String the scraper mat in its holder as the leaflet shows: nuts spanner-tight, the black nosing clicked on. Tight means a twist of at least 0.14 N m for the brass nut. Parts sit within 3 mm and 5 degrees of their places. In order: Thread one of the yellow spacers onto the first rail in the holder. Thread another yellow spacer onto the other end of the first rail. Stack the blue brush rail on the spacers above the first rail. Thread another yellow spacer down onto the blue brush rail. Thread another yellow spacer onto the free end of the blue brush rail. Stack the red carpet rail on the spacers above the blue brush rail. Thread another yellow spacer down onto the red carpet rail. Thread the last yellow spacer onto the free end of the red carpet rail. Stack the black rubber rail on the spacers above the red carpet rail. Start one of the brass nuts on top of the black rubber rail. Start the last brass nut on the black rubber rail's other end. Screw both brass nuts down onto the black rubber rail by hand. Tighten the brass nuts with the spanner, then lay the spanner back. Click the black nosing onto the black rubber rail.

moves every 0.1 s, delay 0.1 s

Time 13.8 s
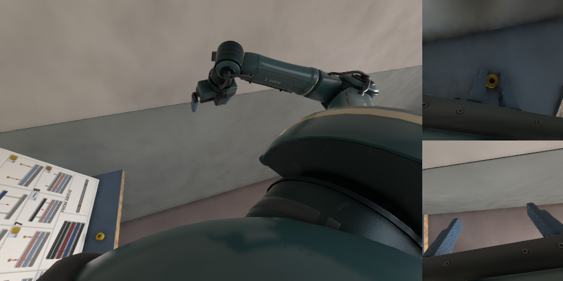C545 R498577369478585547591500542110e583547335 L296649202434574514521500598019e398585168

L506468509500505500500
L511460518500509500500e501486478
L516456525500513500500e501483478
L519456529500515500500
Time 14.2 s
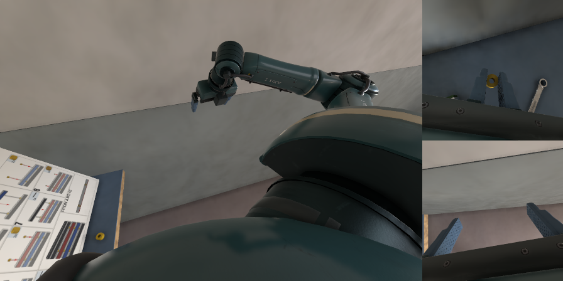C545 R498577369478585548591500542110e583547335 L299636207436574520530500595019e399581161

L522457530500516500500
L524458530500516499500
L525458530500516499500
L526458530500516500500
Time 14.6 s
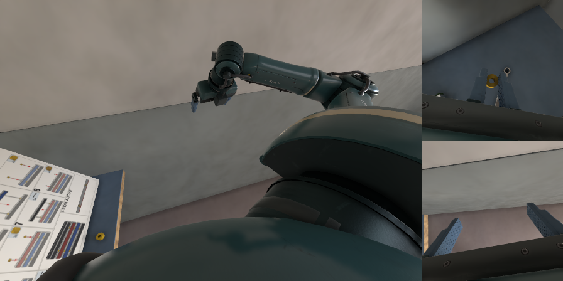C545 R498578369478585547591500542110e583547335 L310615221443574535553500585019e397569152

L528459529500515500500
L529459527501515500500
L530460526501514500500
L532460525500514499500
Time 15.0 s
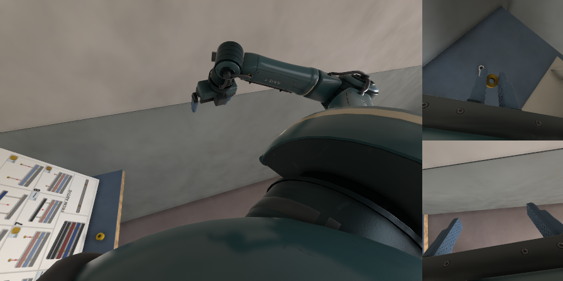C545 R498578369478585548591500542110e583547335 L323597233452574547570500571019e396559148

L533461525500514499500
L534462525500513500500
L536465525500513500500
L539467525500513500500
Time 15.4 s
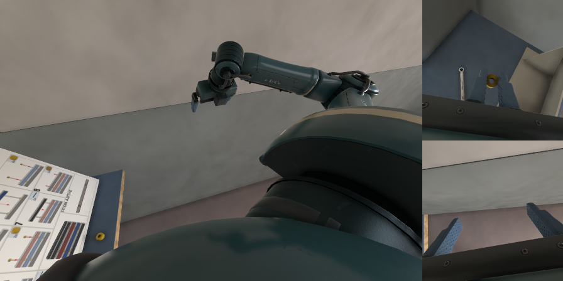C545 R498578369478585548591500542110e583547335 L336583242461575554581501558019e394553148

L541472526501513500500e494498508
L542476528501513499500e492511514
L544483530500512499500e490521521
L545489532500512500500
